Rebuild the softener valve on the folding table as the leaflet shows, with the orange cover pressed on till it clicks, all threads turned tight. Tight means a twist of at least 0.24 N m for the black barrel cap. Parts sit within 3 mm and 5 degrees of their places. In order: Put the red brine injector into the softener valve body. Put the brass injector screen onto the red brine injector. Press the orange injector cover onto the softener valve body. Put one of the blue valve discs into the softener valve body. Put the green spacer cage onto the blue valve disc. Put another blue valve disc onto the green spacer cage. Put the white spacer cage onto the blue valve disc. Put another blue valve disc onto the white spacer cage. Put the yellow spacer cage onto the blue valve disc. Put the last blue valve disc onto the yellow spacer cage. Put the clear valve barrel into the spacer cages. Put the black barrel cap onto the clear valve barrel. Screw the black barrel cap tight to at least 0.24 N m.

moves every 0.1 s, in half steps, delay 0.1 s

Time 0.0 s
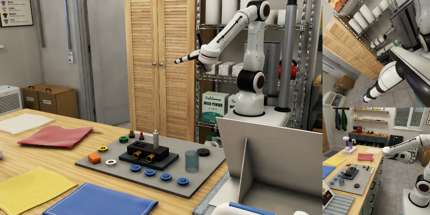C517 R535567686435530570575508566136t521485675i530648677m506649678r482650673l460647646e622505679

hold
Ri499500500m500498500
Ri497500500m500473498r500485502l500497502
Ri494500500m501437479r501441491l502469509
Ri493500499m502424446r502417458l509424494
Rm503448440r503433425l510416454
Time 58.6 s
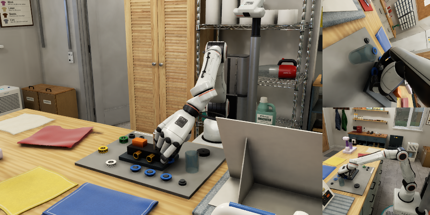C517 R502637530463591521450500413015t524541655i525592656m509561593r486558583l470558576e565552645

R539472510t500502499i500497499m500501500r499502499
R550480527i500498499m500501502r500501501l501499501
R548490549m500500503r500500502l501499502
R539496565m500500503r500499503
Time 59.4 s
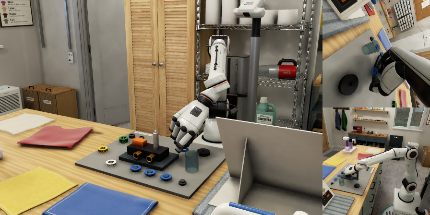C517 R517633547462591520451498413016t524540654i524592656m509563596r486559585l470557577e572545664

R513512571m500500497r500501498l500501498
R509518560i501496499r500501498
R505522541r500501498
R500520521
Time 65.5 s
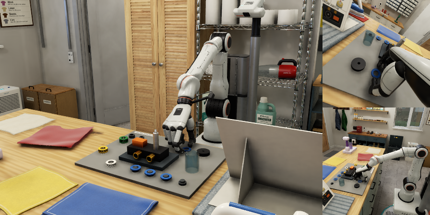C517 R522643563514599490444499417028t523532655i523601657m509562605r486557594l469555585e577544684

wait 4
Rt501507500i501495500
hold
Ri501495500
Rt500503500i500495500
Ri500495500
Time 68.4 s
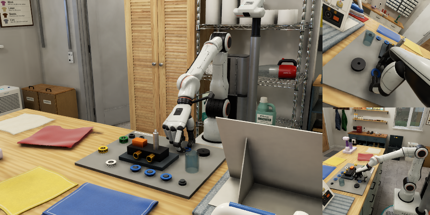C517 R522643563514599490444499417017t524539655i524591657m509563592r485560582l469559574e577544684

R495456496
R487442491
R473432482
R464426475
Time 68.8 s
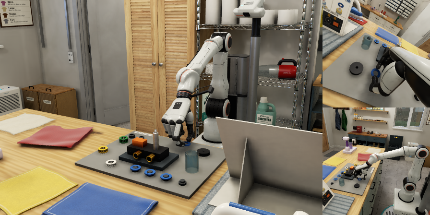C517 R520632562514599490444499417017t524539655i524591657m509563592r485560582l469559574e577544684

R453424468501500498500
R448428466
R444432460
R441436458
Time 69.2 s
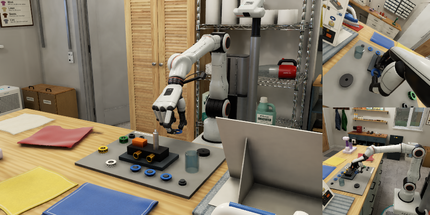C517 R510616555514599491444500417017t524539655i524591657m509563592r485560582l469559574e571544675

R435444456
R434456454
R435474456
R446490462
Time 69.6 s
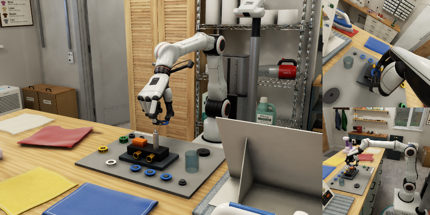C517 R495605545514599491444501417017t524539655i524591657m509563592r485560582l469559574e561547662

R459504471
R472508481
R484506491
hold
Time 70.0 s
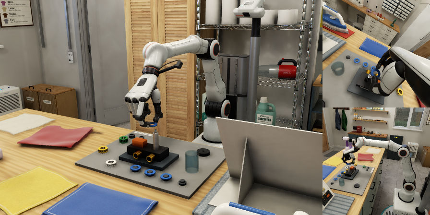C517 R486606538515599491444501417017t524539655i524591657m509563592r485560582l469559574e555550656

hold
R503500503
hold
R502498501
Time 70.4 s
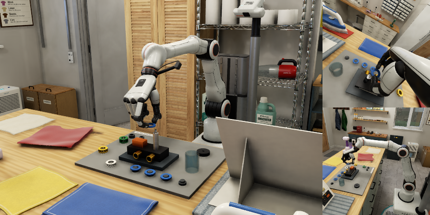C517 R486607539514599491444500417017t524539655i524591657m509563592r485560582l469559574e556549656

hold
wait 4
R500496503
hold
hold
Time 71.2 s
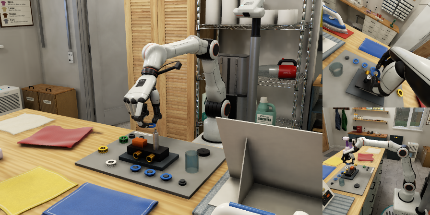C517 R486606538514599490444500417017t524539655i524591657m509563592r485560582l469559574e556549656

hold
R517506504
R532516506
R527524505
R510532503
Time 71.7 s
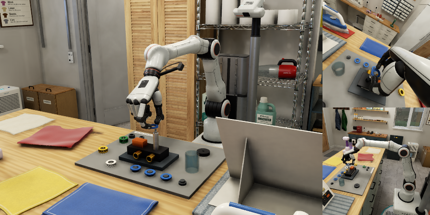C517 R490608539514599490444500417017t524539655i524591657m509563592r485560582l469559574e558548658

R502528501
R500522503
R500528503
R500546503
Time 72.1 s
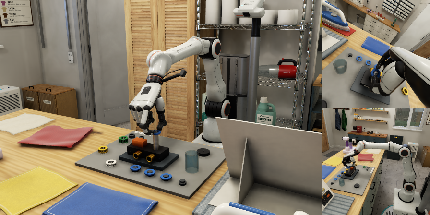C517 R491615539514599490444500417017t524539654i524591657m509563592r485560582l469559574e558548658

R500554500
R500552503
R500542503
R500530503499500502500
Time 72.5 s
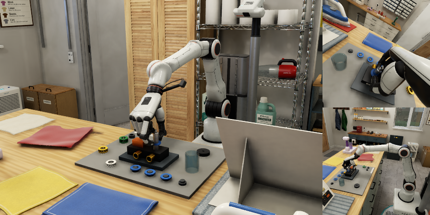C517 R491627539514599491444500417017t524539655i524591657m509563592r485560582l469559574e557549657

R502514501
hold
hold
R500498503t500503499
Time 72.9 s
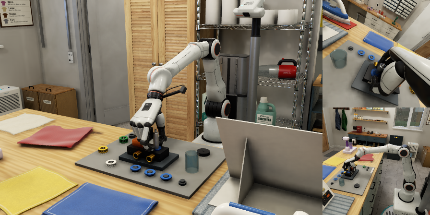C517 R491630539514599490444500417017t524539655i524591657m509563592r485560582l469559574e557549657

Rt500501500i500499500
Rt500499500i500501500
Rt500498500i500502500
Rt500497500i500503500
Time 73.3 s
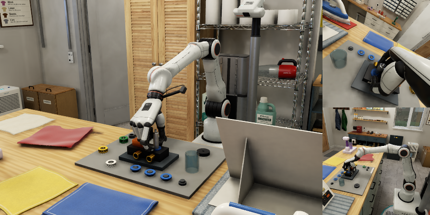C517 R491630539514599490444500417017t524539655i524591657m509563592r485560582l469559574e557549657

Rt499494500i499508500m500499506r500499502l501498503
Rt499494501i499509500m500500508r500500505l501498505
Rt499496500m500500509r500499505l500499505
Rm500500507l500500505
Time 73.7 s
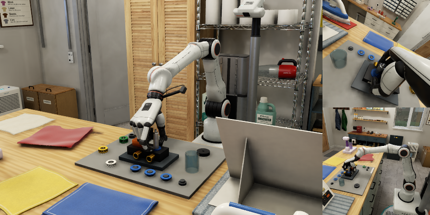C517 R491630539514599490444500417028t523532655i524600657m509562599r485559585l469557578e557549657

Rm500499505r500500503
Rr500500503
R502496501r500500503l501500502
R502492501m500500501r500500503
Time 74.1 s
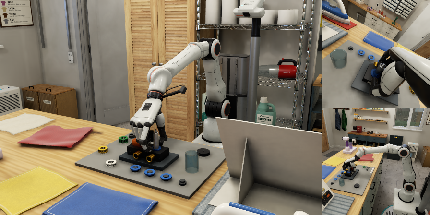C517 R491630539514599490444500417029t523531655i523602657m509561605r486559590l469557582e557549657

R500478503l501499502
R500466503r500499502
R500474503
Rr500499502
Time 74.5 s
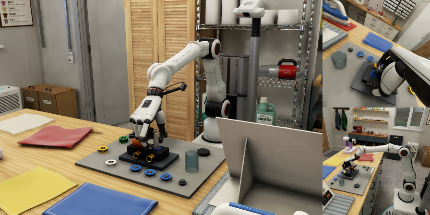C517 R491625539514599490444499417029t523531655i523602657m509561605r486558592l470556584e558548658

hold
hold
hold
Rt501497505i499505507
Rt501485517i497519518
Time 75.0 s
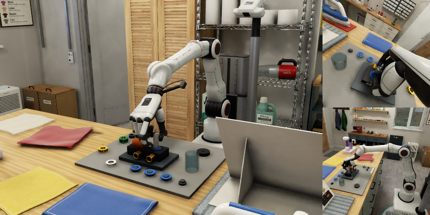C517 R491625539514599490444500417029t523531655i523602657m509561605r486557594l470556584e558548658

Rt503468521i498535519
Rt502463514i500533510
Rt498472503i501523500
Rt496487498
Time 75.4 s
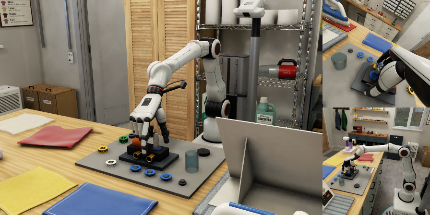C517 R491625539514599490444500417092t525490677i521644677m509561605r486557594l470556584e558548658

Rt496494498
Rt498497499
hold
R500492503t500509501i500490502
R498476506498504499500t500515502i500484502
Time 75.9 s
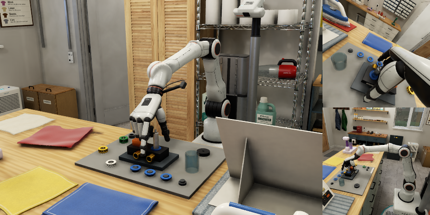C517 R491625539514599490444500417099t521485675i521648676m509561605r486557594l470556584e558548658

R491460516497508497500t500516501i500484501
R479456537497512495500t500512500i500488500
R468462557495518490500t500511500i500488500
R455476575492524491500t500512500i500487500
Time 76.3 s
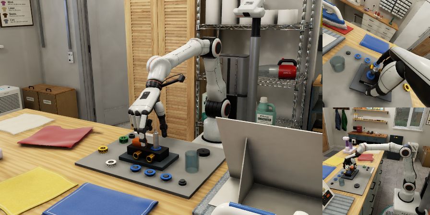C517 R488617544516598487438499422069t522504677i521627678m509561605r486557594l470556584e560547663

R447492587491528489500t500512500i500488500
R444506594489532488500t500510500i500488500
R445514595488534490500t500509500i500488500
R448520592488534490500t500509500i500495500
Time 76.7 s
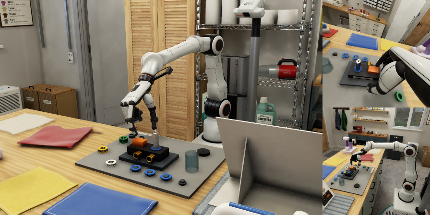C517 R476616562520595474422499438046t522518677i521610678m509561605r486557594l470556584e565545672

R450524589489534491500t500510500i500495500
R449530591488532492500t500503499i500494499m500500499r500500499
R450532586488528495500t501515497i502479496m500500496r500500496l500500497
R454532579491524495500t500502500i500499500m500501500r500499500l500499500
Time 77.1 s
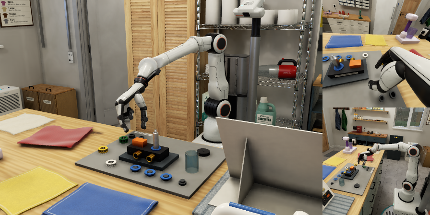C517 R465621582518589459409499459032t522528676i522601677m509561605r486557593l470556584e569544678

R463526565494520498500t501511499i501493499m500500499r500500499l501500499
R472522552497514500500t500495501i499510502m500500503r500500502l501500502
R480518538498508499500t499496501
R490510518500504500500
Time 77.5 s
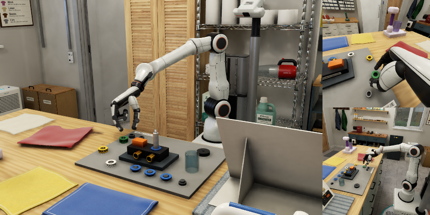C517 R458627595514586452404499471025t522534676i522599678m509561605r486557593l470556584e570544679

hold
Rt500499500
R502498501
hold
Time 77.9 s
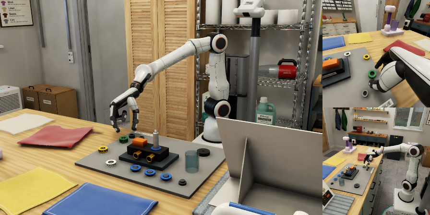C517 R457628596513587452404500473031t521530677i522603678m509562606r486557594l470556585e570544679

hold
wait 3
R501500498
hold
hold
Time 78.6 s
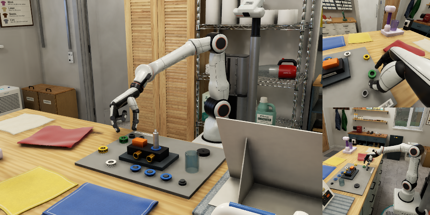C517 R457628596513587452404499472031t521530677i522603678m509562606r486557594l470556585e570544679

R498500499
R493506486
R487514476
R488528477
R492538485
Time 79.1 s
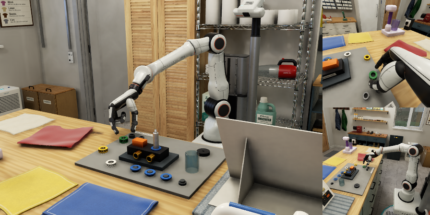C517 R455630592514587452404500472031t521530677i522603678m509562606r486557594l470556585e565544676

R498536493
R500524497
R502510501
hold
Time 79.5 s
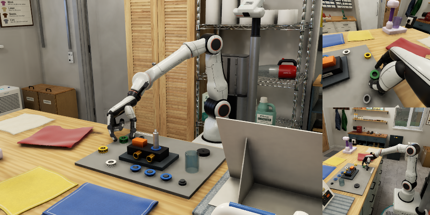C517 R454637591514587452404500472031t521530677i522603678m509562606r486557594l470556585e563545675

hold
hold
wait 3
Rt500505500i500495500
hold
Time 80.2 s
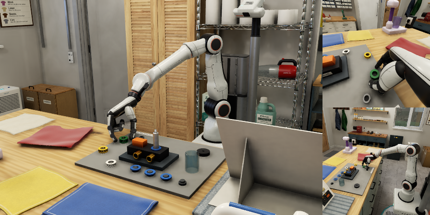C517 R454637591513587452404499472030t521531677i522602678m509562606r486557594l470556585e563545675

Rt500505500i500495500
Rt500504500i500495500
Rt500504500i499495500
Rt500504500i500495500
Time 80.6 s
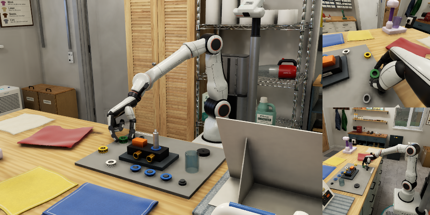C517 R454637591513587452404499472021t522537677i522596678m509562606r486557594l470556585e563545675

Rt500499500i500499500
Rt500503499i500496499m500500499r500500499l500500499
Rt500507498i500492498m500500496r500500496l500500497
Rt501510498i501490498m500499495l501500496
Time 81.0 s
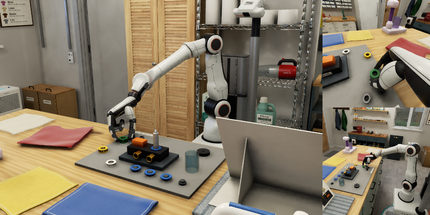C517 R454637591513587452404499472019t522538676i521594678m509562604r486557592l470556583e563545675

R500492500i501491498m500500495r500500496l501501496
R501478498t500510498i501490498m500500495r500500496l501501496
R506460492m500500495r500501496
R514446483i501491498m500500496r500501496l500501497
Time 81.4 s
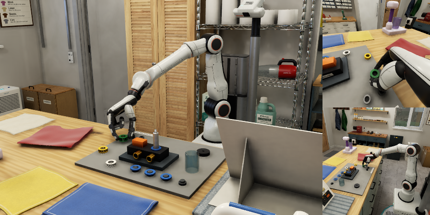C517 R454633590513587452404499473018t522538676i521593678m509561597r486557587l470557578e564544676

R524434468m500500496r500501496l500501497
R535430456m500500496r500501496l500501497
R542428444m500500496r500501496l500501497
R546434437
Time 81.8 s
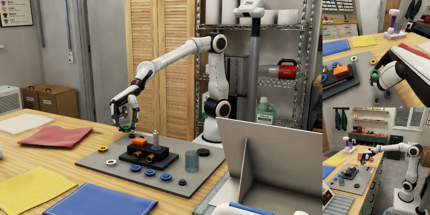C517 R461618580513587452404499473018t521538676i521593678m510562592r486558582l469558574e570544678

R550438432m500502498r499502498l500501498
R554442428
R555448426
R556454425m500501499r500502499
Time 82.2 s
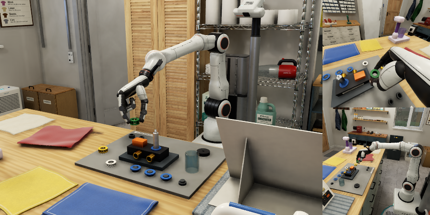C517 R472606565512587452404499473019t521538676i521593678m510563590r486560580l469559572e571544678

R555464426498498499500
R549478434
R541488446
R532494459
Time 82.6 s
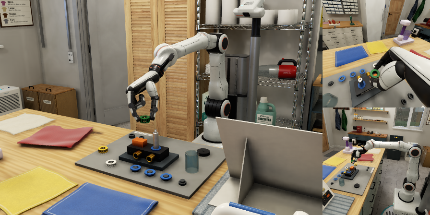C517 R482600550513587452404499473020t521538676i521593678m510564589r486561579l469559572e570544674

R521498473
hold
R502498501498500499500
hold
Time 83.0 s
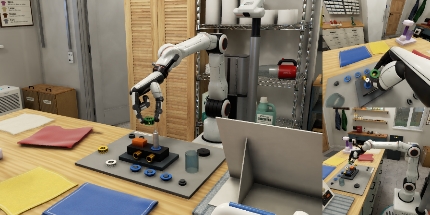C517 R485600546513587452404499473020t521538676i521593678m510564589r486561579l469559572e569544673

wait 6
R500498503
hold
hold
R511502491
R524504478
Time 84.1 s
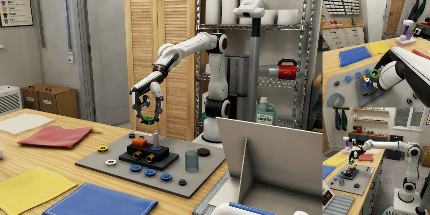C517 R485600546513587452404500473020t521538676i521593678m510564589r486561579l469559572e569544673

R531514473
R528524476
R516528487
R505524497
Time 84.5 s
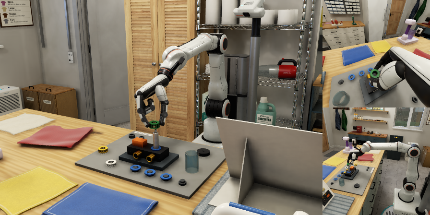C517 R491604540513587452404500473020t521538676i521593678m510564589r486561579l469559572e569544671

R499520502
R500522503
R500530503
R500540503
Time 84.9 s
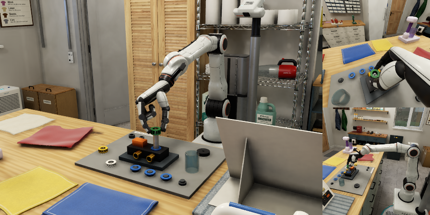C517 R491609540513587452404500473020t521538676i521593678m510564589r486561579l469559572e569544671

R500548503
R500546503
R500538503
R500526503
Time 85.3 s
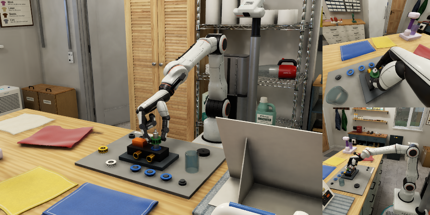C517 R491620540514587452404500472019t521538676i521593678m510564589r486561579l469559572e568545669

R500512503
R502504501
hold
hold
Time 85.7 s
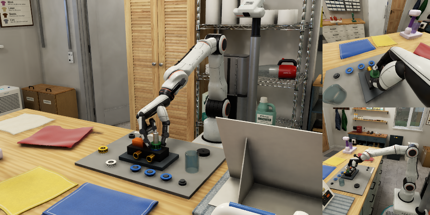C517 R491623540513586452404500472019t521538676i521593678m510564589r486561579l469559572e568545669

Rt499507498i501493498
Rt500502500i501498500
Rt500499500i500501500
R499496502i500501500
